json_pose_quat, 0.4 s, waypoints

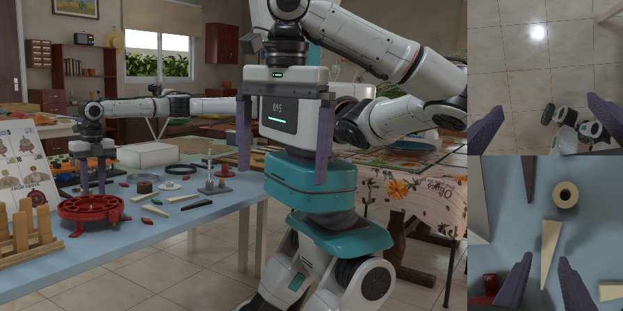R 607 -333 41, 0 0 -100, -95 -32 0, 40. L 360 420 271, 0 0 -100, 56 -83 0, 128. Base. Camera 680 1008 427, -37 -91 -20, -93 37 3
{"right": {"position": [0.607, -0.333, 0.041], "rotation": [0.000, 0.812, -0.584, -0.001], "gripper": 0.040}, "left": {"position": [0.360, 0.420, 0.271], "rotation": [0.001, 0.955, 0.295, -0.001], "gripper": 0.128}, "base": [0.000, 0.000, 0.000]}

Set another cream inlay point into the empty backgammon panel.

{"right": {"position": [0.606, -0.338, 0.016], "rotation": [0.000, 0.813, -0.583, -0.001], "gripper": 0.036}}
